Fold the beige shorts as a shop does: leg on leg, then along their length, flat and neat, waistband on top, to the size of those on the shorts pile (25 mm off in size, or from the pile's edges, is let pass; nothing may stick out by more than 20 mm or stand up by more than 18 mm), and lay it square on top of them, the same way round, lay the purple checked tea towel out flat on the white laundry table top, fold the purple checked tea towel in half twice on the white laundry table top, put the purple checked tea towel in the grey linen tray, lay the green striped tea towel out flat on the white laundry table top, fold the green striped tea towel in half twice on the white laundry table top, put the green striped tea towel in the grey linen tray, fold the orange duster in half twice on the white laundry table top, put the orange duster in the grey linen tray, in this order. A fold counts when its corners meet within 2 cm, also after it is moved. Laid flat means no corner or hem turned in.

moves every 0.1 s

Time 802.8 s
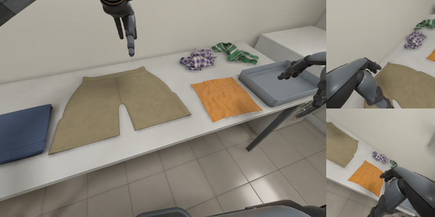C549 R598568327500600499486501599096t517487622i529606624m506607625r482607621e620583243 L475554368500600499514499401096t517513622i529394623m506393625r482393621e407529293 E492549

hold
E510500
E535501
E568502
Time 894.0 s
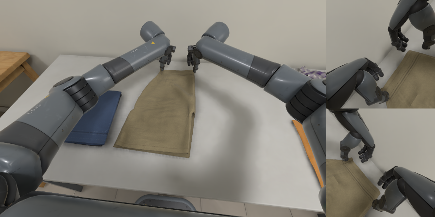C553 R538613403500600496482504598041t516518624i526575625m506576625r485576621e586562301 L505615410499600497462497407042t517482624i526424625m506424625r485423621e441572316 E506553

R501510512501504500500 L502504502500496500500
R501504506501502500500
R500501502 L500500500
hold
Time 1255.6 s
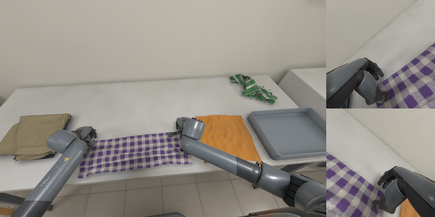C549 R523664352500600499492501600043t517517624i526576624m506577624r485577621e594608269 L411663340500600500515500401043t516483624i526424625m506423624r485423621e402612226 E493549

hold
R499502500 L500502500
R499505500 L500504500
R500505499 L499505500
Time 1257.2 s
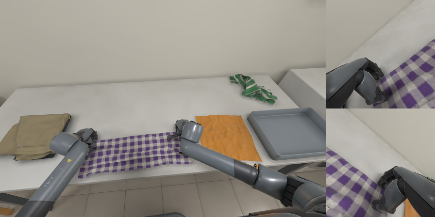C549 R523669351500600500492501600043t517517624i526576624m506577624r485577621e593610268 L411668340500600500515500401043t516483624i526424625m506423624r485423621e403613226 E493549

R500505500 L500504500
L500505500
Lt501501500
hold
hold
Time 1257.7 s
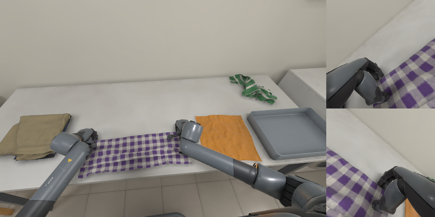C549 R522669352500600499492501600043t516516624i526576624m506577624r485577621e593610269 L411668340500600500515500401043t516483623i526424625m506423624r485423621e403613227 E493549

Lt501501500
Li500499500
Lt502501500
hold
Rt501501500
hold
Li500499500
hold
R501505500500500500500t502501500
Li500499500
hold
R500504500
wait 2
Lt502500500
R500505500
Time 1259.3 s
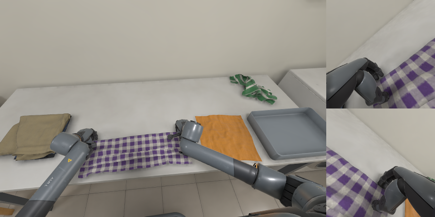C549 R522669352500600499492501600043t517517623i526576624m506577624r485577621e593610269 L411668340500600500515500401044t517483623i526423625m506423624r485423621e403613227 E493549

R500505500499500500500
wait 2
Rt501501501i500501501
hold
Lt502501501
Ri500502500
Rt500501500i500500499m500498500r500499500 Lt500498500i500501500r500504500
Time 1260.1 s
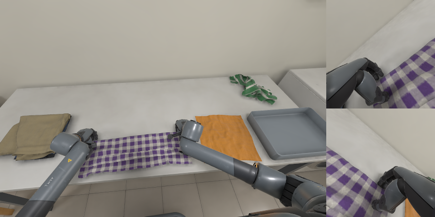C549 R522669352500600498491502600043t517517624i526576625m506577624r485577621e593610269 L411668340500600500515500401044t517483624i526423625m506423624r485423621e403613227 E493549

R500505500t500502500i500499500 Lt500494500i500503500m500502500r500505500
Ri500499500m500501500r500496500 Lt501489498i500506499m500503499
R500504500t501507499i500497500m500499500r501494500 L500505500t501484497i499509499m500505499r500503500
Rt501512498i500494499m500498500 Lt501486497i499508499m500505499r500503500
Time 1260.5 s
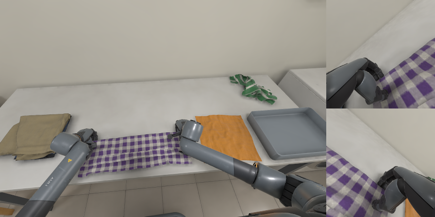C549 R522669352500600498491502600041t517518624i526575625m506576624r485574621e593610269 L411668340500600500515500401032t517475622i526428624m506426624r485428621e403613227 E493549

Rt501513497i499493499 Lt500497500i500502500m500502500r500503500
Rt501514497i499493499m500496499r500498500 Li500501500m500502500r500504500
R501504500t501508499r500497500 L500505499t500505502m500501501r500504500
R501504499t500505500i500496500m500496500 Lt500503501
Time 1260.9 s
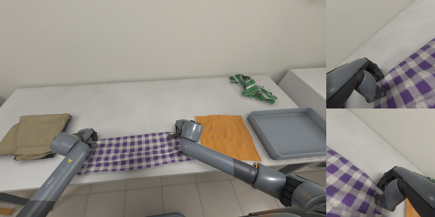C549 R522669352500600499491501600021t518532621i525568624m506572624r485570621e593610269 L411668340500600501515501401023t517470622i526431624m506429624r486432621e403613227 E493549

R500504499t500501500r500497500 Lr500502500
R500505499t500499501i500498501r500497500 Lt500504501i500500501m500501500r500502500
Rt500497501m500499500r500496500
Ri500501500m500499500r500498500 Lt500502501i500501500m500502500
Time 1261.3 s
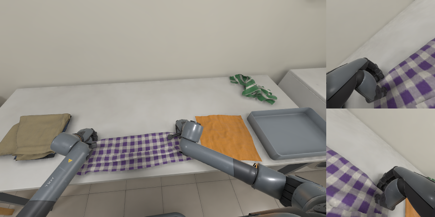C549 R522669352500600499491501600019t518533622i525566624m506570624r486565621e593610269 L411668341500600501515501401024t517471622i526431624m506430624r486435621e403613227 E493549

Rt499495501i500502500r500501500 Li500501500r500501500
Rt499494502m500499501r500503500 Lt500497500i500503500m500502500
Rt499493502i500502501r500503500 Lt500496500i500504500m500502500
Rt499495502i500502501m500501501r500499500 Lt501492498i499507499m500503499r500501500
R501506499t500501500i500499500m500499500r500496500 Lt501492498m500504499r500502500
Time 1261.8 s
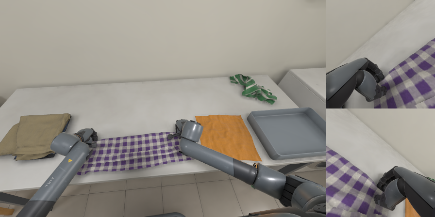C549 R522669352500600499491501600021t517531623i525567624m506569625r486567621e593610269 L411668341500600501515501401018t517468622i525434624m506433624r486436621e403613227 E493549

Rt500505499i500496499m500498499 Lt501495499
R501506499 Lt500500501i500502500r500502500
Rt501507498i500495499m500498499 Lt500501501i500502500r500502500
R501505500t501506499m500498500r500499500 Lr500502500
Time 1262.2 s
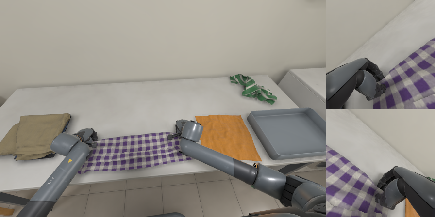C549 R522669352500600498491502600014t517535622i525564623m506567624r486564621e593610269 L411668341500600501515501401010t518463621i525437624m506436623r486438621e403613227 E493549

Rt501510498i500495499m500497500 Lt500498500i500503500m500502501r500502500
Rt501509498i500495499r500499500 Lt500499500
Rt501511496i499493498m500496499r500498500 Lt500494498i500506499m500503500r500502500
R500505499t501507497m500496499r500497500 L500506498m500503499r500502500
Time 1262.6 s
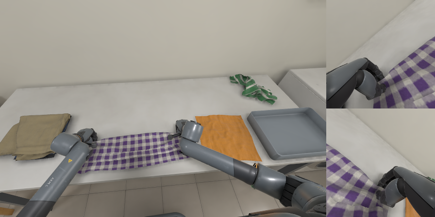C549 R522669352500600499491501600003t518542620i525560623m506564623r486563621e593610269 L411668341500600501515501401008t518462622i525438624m506437624r486440621e403613227 E493549

Rt500504499 Lt500497499r500502500
Rt500502500i500497500m500498500 Lt500501501i500501500m500501500
R500505499t500505499i500496500m500498500r500499500 Lt500498500i500503500m500501500r500501500
Rr500499500 Lm500501500r500501500
R500506499t501509497i499493498m500496499r500498500 Lt501493498i500506499m500503500r500502500
Lm500503499
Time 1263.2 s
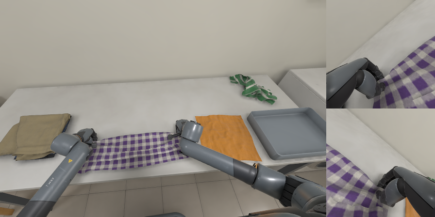C549 R522669352500600499491501600002t518542621i525559623m506562624r486559621e592610269 L411668341500600502515502401002t518459621i525441624m506440624r487443621e403613227 E493549

Rt501512495i499492497m500495498 Lt501491497i499508498m500504499
Ri499491497r500499500 Lr500502500
R500505499t502516493i499489496m500494498 Lt501488496i499510497m500504499
Rt502517492i499488496m500494498 Lt501488495i499510496m500504499
Rt502518492 Lt502482492i499514495m500506498r500501500
Ri499487496m500494498r500499500 L499506498t503481491i499515494r500501500
hold
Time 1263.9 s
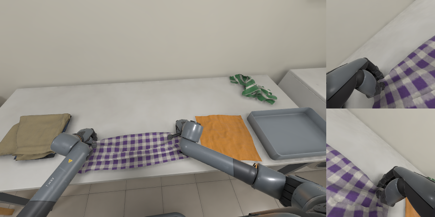C549 R522669352500600499491501600000t518543621i525559624m506560623r487557621e592610269 L411668341500600502515502401000t517457621i524442624m506443623r487446621e403613227 E493549

R500506499t502518491 Lt503480491m500507497r500501500
Rt502519491i499486495m500494498r500499500 L499505499
Li499515494r500501500
R500505499 L499506499i499516494
Rm500494498r500499500
hold
Lr500501500
Rt503520491
hold
Rm500494497
R500505499i499485494m500493497r500499500 L499505499
R500501499 L499501499
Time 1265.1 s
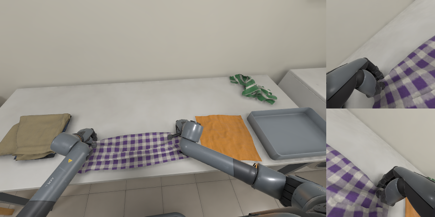C549 R522669352500600499491501600000t517543621i525559624m506559624r487555621e592610269 L411668340500600501515501401000t517457621i524442625m506443624r487448621e403613227 E493549

R500495498 L499496498498501500500m500507497
R500488498500501499500 L500488499498502500500
R500481498501501500500 L500481499499503500500t503480490
R501479498502500500500 L500479498501502500500
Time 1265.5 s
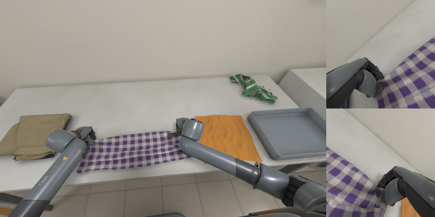C549 R522663351500600499492501600000t517543621i525559624m506559624r487554621e594609268 L411662339500600500512500401000t517457621i524442624m506444624r487448621e401612226 E493549

R501480497502500500500 L500480497502501500500m500507497
R500480496502500500500 L500480497502501500500
R500480495502500500500 L500480496502501500500
R500480495503500500500 L499480496502501500500
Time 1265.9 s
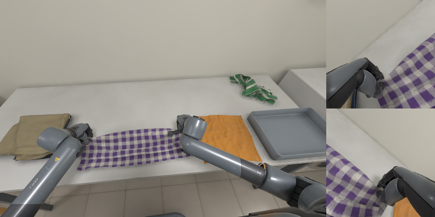C549 R523654349500600503492497600000t517544621i525559624m506559624r487554621e596608267 L411653338500600503511503401000t517457621i524442624m506444624r487448621e399610224 E493549

R501480495503500500500e507495499 L499480496502501500500
R501481495502500500500e507494500 L500481497503501500500
R500481496502500500500 L500481498503501501500
R500481497503500500500 L500481498502501501500
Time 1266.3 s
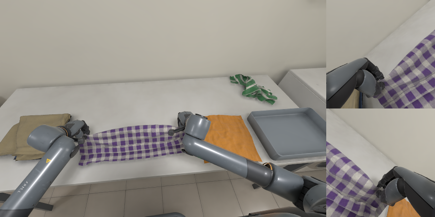C549 R523645347500600507492493599000t517544621i525559624m506559624r487554621e598606266 L411645337499600507509507401000t517457621i524442625m506444624r487448621e397608221 E493549

R500481498503500500500 L499481498502501500500
R500480498502500500500 L499480499503500500500
R500480498502500501500 L500480500503500500500
R500480498503500501500 L500480500503500500500
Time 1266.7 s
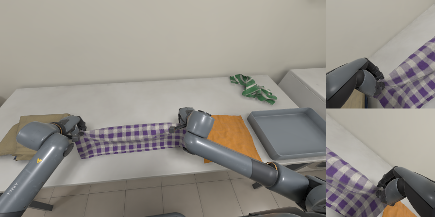C549 R523637346499599511493489599000t517544621i525559624m506559624r487554621e600605266 L410636337499599511508511401000t517457621i524442625m506444624r487448621e395606220 E493549

R500480498503500500500 L500480500502500500500
R501480498503500500500 L499480499502500500500
R500480499503500500500 L499480500503500501500
R500480498503500500500e503495505 L500480499503500501500
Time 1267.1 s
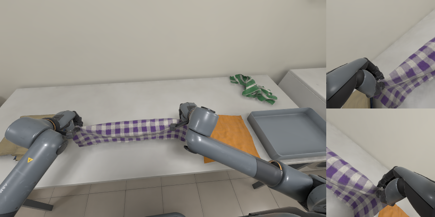C549 R523628346499599516493484598000t517544621i525559624m506559624r487554621e601604267 L410627336498599515508515402000t517456621i524442625m506444624r487448621e394605219 E493549

R500480498503500500500 L500480499503500500500
R500483499502500500500 L500483500503500500500
R500485500502500500500 L500485500502500500500
R500489500 L500488500
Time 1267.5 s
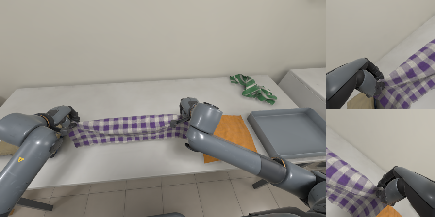C549 R523620346499598519493481598000t517544621i525559624m506559624r487554621e601603269 L410619336498598519508519402000t517456621i524442625m506444624r487448621e393604219 E493549

R500492500501500500500 L499493500501500500500
L500497500
hold
hold
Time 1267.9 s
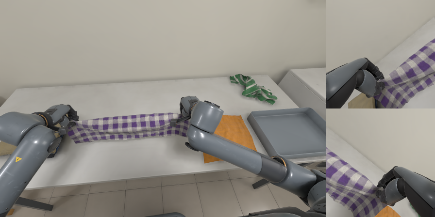C549 R523619346499598520493480598000t517544621i525559624m506559624r487554621e601602269 L410618336498598520508520402000t517456621i524442625m506444624r487448621e393604219 E493549

hold
hold
hold
hold
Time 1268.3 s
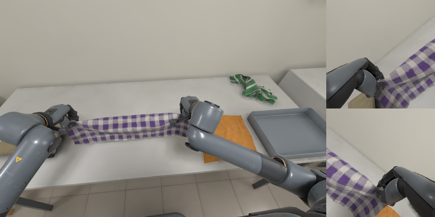C549 R523619346499598520493480598000t517544621i525559624m506559624r487554621e601602269 L410618336498598520508520402000t517456621i524442625m506444624r487448621e393604219 E493549

hold
hold
hold
hold
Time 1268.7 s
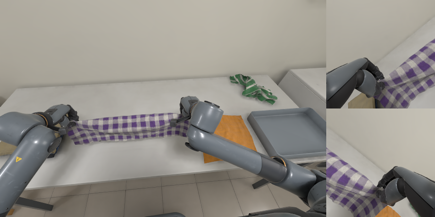C549 R523619346499598520493480598000t517544621i525559624m506559624r487554621e601602269 L410618336498598520508520402000t517456621i524442625m506444624r487448621e393604219 E493549

hold
hold
R501500493501499500500 L500500493
R501501486 L501501486501500500500
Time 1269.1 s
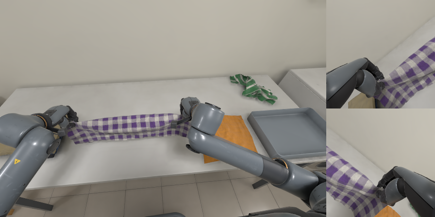C549 R523619344499598521492479598000t517544621i525559624m506559624r487554621e602602268 L410618334499598520508520402000t517456621i524442625m506444624r487448621e393603218 E493549

R502503479502500501500 L502503480503500501500
R503506476503500501500 L502505476503500501500
R503509478503500501500 L502508477503500500500
R502512482502499500500e509497482 L501511482502501500500
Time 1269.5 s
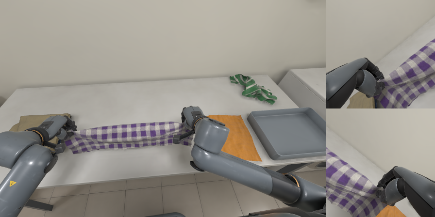C549 R524622335498597524492475597000t517544621i525559624m506559624r487554621e605603260 L411621325498597525508525403000t517456621i524442625m506444624r487448621e397603206 E493549

R501515486502499500500e507496485 L501515486501501500500
R501517489 L501518489501500500500
R501520492 L501520492
R501522495 L501522495
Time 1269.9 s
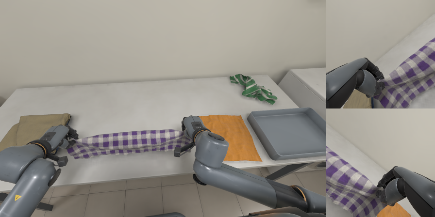C549 R524629330498597526491474596000t517544621i525559624m506559624r487554621e608602253 L411628321498597526508526404000t517456621i524442625m506444624r487448621e402603198 E493549

R500521502498500500500 L500521501498500500500
R499518508497500500500 L499518508497500500500
R498515515497500500500 L498515515497500500500
R498514520496500500500 L498514520497500500500e492505523
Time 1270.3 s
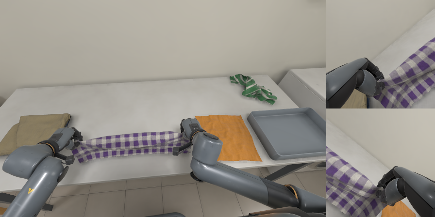C549 R524638334498598522491478597000t517544621i525559624m506559624r487554621e606603253 L411637325498598522508522403000t517456621i524442625m506444624r487448621e403606201 E493549

R498513522496500500500 L498513522496500500500
R499513522497500500500 L498514522496500499500
R499514521497500500500e493502516 L498514520497500499500
R499514519497500500500e493501516 L498514518497500500500
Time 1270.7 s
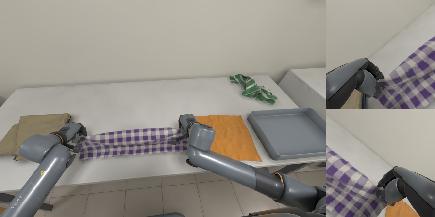C549 R523644344498599516491484598000t517544621i525559624m506559624r487554621e602605260 L410644334499599516508516402000t517456621i524442625m506444624r487448621e400608213 E493549

R499514518497500500500 L498514518497500500500
R499515517497500500500 L498514517497500500500
R499515517497501500500 L498515517497500500500
R498515517497500499500 L499515517497500500500
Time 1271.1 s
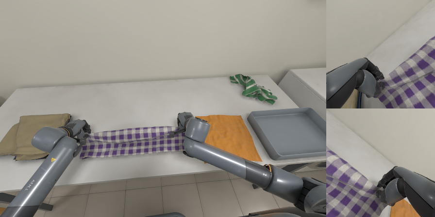C549 R523650350498599512492488599000t517544621i525559624m506559624r487554621e599606266 L409649341499599512508512401000t517456621i524442625m506444624r487448621e399610222 E493549

R498514518496500499500 L499515517496500499500
R499515518496500500500 L499515517496500499500
R499515518496500500500 L498514518496500500500
R499514518496500500500 L498514518495500500500
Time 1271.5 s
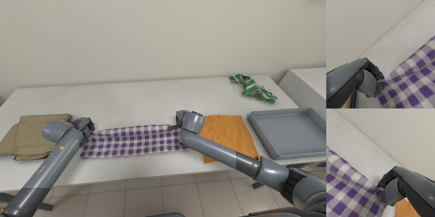C549 R522657358499600505491495599000t517544621i525559624m506559624r487554621e594607272 L409656349499600505508505400000t517456621i524442625m506444624r487448621e400611232 E493549

R499514517496500500500 L498514518496500500500
R498514517496500500500 L499515517497500500500
R498513516 L498513515498500500500
R499511513 L498511513
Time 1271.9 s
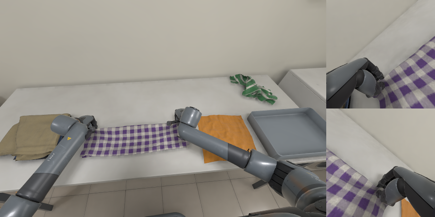C549 R521664366499600500491500600000t517544621i525559624m506559624r487554621e589607277 L408663357500600500508500400000t517456621i524442625m506444624r487448621e402611242 E493549

R500508509e495498507 L500508510
R500505506 L500505506
R501503503 L500503503
hold
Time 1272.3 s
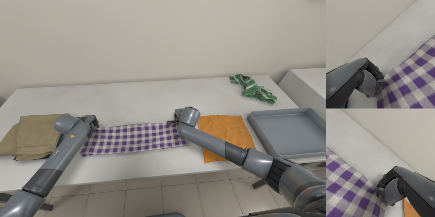C549 R521667368499600500491500600000t517544621i525559624m506559624r487554621e587607280 L408666359500600500508500400000t517456621i524442625m506444624r487448621e403612246 E493549

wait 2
R500500500t502516493i499487495m500494498 Lt503485494i499513495m500505498
Rt502514494i499488496m500495498 Lt502490496i499510496m500504498
R500500501t502512495i499489496m500496498 L499500500t502491497i499509497m500503499
R500501502t501504498i499493498m500497499r500502500 L499501501t501498499i500505498m500501499r500497500
Rt500493502i500501500m500502501r499506500 L500501502t500508502i500498500m500496501r499493500
R500500501t499489503i500503501r499507500 Lt500511502i500496500m500495501r499493499
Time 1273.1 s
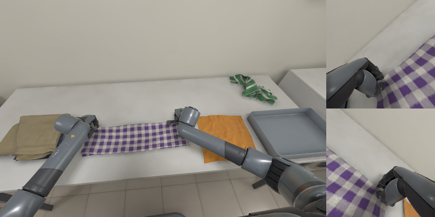C549 R521667369499600500491500600001t517542621i525559624m506559624r487556621e587607280 L408666360499600500508500400000t517458622i524442624m506443624r487445621e403612246 E493549

R500500502t499486502i501506500m500506500r499508500 L500500501t500513502i501494500m500493501r499492500
Rm500504500 L500500502i501494500r499493500
R499500502t500494500m500504500r500504500 L500500502m500496500r499494500
R499500502t500497500i500503500m500503500r500504500 L500500502t500504500i500496500m500496500r500495500
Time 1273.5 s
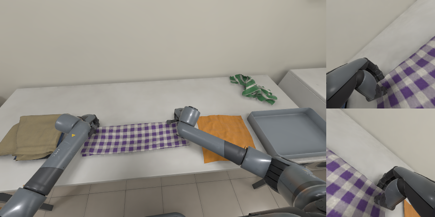C549 R521667370499600500491500600019t516528624i525564624m506564624r486564621e586607280 L408666361499600500508500400018t517471623i525436624m506436625r486436621e404611247 E493549

R500500502t500496500i500504500m500505500r500505500 L500500502t500504500i500496500m500495500r500495500
R500500502i500504500 L500500502t500504500i500496500r500495500
R500499502t500496500i500505500m500505500r500504500 L500500502t500504500i500496500m500496500r500496500
R500499502t500496500i500504500m500504500r500504500 L500499502t500505500i500496500m500496500r500496500
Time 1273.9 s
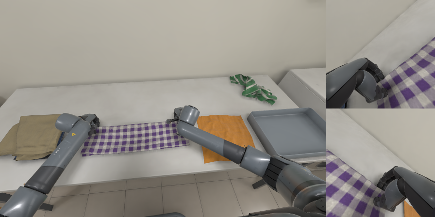C549 R521667371499600500491500600027t516525623i526569624m506569624r485569621e586607281 L408666361499600500508500400027t517475623i525431624m506431625r485431621e404611248 E493549

R500499502t500495500i500505500m500505500r500505500 L500499502t500505500i500496500m500496500r500496500
Rt500495500i500504500m500504500r500504500 Lt500505500i500495500m500496500r500496500
R500493501t500495500i500504500m500504500r500504500 L499493501t500504500m500496500r500496500
R501483500t500496500i500504500m500504500r500504500 L498482500t500504500i500495500m500495500r500496500
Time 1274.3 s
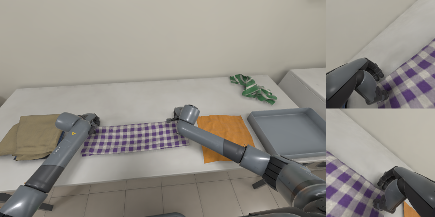C549 R521666371499600500491500600038t516520623i526574624m506574624r485574621e586607281 L408665362500600500508500400038t517480623i526426624m506426625r485426621e404611248 E493549

R503474500500499499500t501496500i500504500m500504500r500504500 L497474500500501500500t500504500m500496500r500496500
R505472500500497499500t501497500i500503500m500503500r500503500 L495472499500503500500t500504500i500496500m500496500r500496500
R505474500500493500500t500497500i500502500m500502500r500503500 L495473500500506499500
R506476499500490500500t500498500 L495477500500510499500
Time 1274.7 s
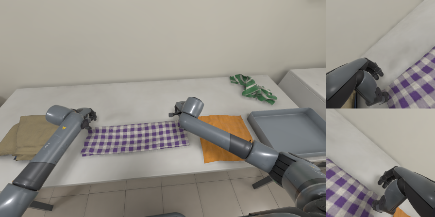C549 R523654372500600500486500599046t517516623i526578624m506578624r485578621e591603282 L406653362500600500503500400046t517484623i526422624m506421625r485421621e399608248 E493549

R507479498500489500500i500501500m500501500 L494480499500512500500t500501500r500499500
R508481497500488500500t500499500 L493482498500512500500t500501500
R509481496500488500500t500499500i500501500m500501500 L493482499500512500500i500499500r500499500
R509483495499488500500 L493483499500512500500t500501500
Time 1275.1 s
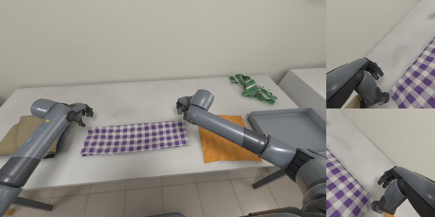C549 R526645370500600501469499595048t517514623i526579624m506579624r485579621e598597282 L403645362500600500484500401048t516485623i526421624m506421625r485421621e393602248 E493549

R510485495499488500500t500499500i500501500m500501500r500501500e519480500 L492485498500512499500t500501500m500499499r500499500
R511486494500488500500 L492487498499512499500
R512488493500488500500t500499500i500501500m500501500 L491489498499511500500t500501500i500499500m500498500r500499500
R513490492500488500500 L491490497500511500500
